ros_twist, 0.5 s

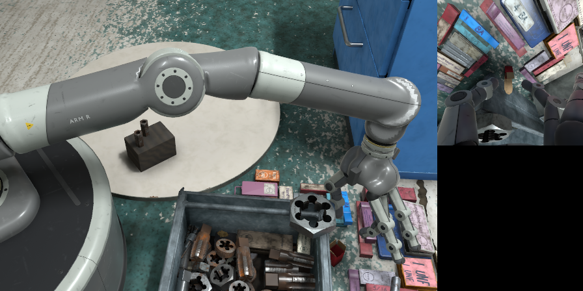R 671 -399 120, -23 -11 -97, 4 -99 10, 47, tips 0 -36 176, 30 125 156, 0 34 178, -30 125 156. Camera 102 -667 929, 43 55 -72, 78 -62 0

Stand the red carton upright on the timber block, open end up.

twist: {linear: {x: 0.011, y: -0.003, z: -0.081}, angular: {x: -0.30, y: 0.19, z: 0.25}}
gripper: {position: 0.048}
thumb: {thumb_x: 0.000, thumb_y: 0.000, thumb_z: 0.000}
index: {index_x: 0.000, index_y: 0.000, index_z: 0.000}
middle: {middle_x: 0.000, middle_y: -0.002, middle_z: 0.000}
ring: {ring_x: 0.000, ring_y: 0.000, ring_z: 0.000}
